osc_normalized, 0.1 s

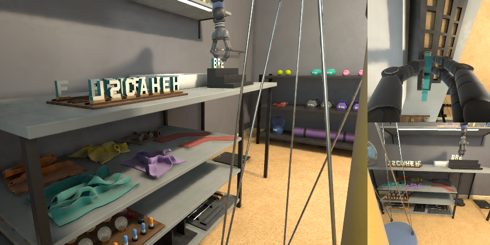R 732 -699 976, -7 -2 -100, -98 -20 7, 14, tips 0 -21 177, 15 17 178, -15 16 178. Base. Camera -118 645 906, 64 -74 -21, -76 -65 -2

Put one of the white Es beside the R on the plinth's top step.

[0.000, 0.000, 0.000, 0.000, 0.000, 0.000, 0.72, 0.000, -0.006, 0.001, 0.000, 0.007, 0.001, 0.000, 0.007, 0.000, 0.000, 0.000, 0.000]
